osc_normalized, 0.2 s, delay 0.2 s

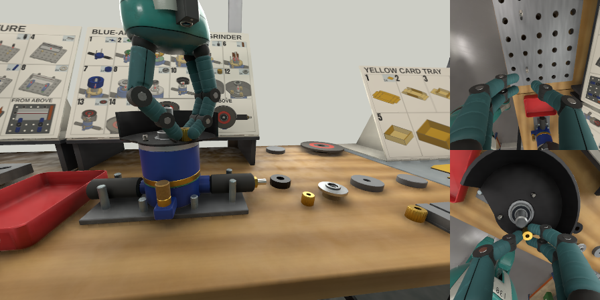R 399 22 119, 2 -5 -100, 58 -81 5, 4, tips 0 -11 144, 12 12 146, -12 8 145. L 372 453 195, 0 0 -100, 98 -17 0, 19, tips 0 19 145, 12 -18 146, -12 -18 147. Base. Head -6 16. Camera 190 -10 149, 96 -10 -27, -11 -99 0

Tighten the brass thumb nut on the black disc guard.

[0.005, 0.003, 0.003, -0.012, 0.000, -0.305, 1.00, 0.000, 0.000, 0.000, 0.000, 0.000, 0.000, 0.000, 0.000, 0.000, 0.000, 0.000, 0.000, 0.000, 0.000, 0.000, 0.69, 0.000, 0.000, 0.000, 0.000, 0.000, 0.000, 0.000, 0.000, 0.000, 0.000, 0.000, 0.000, 0.000, 0.000]
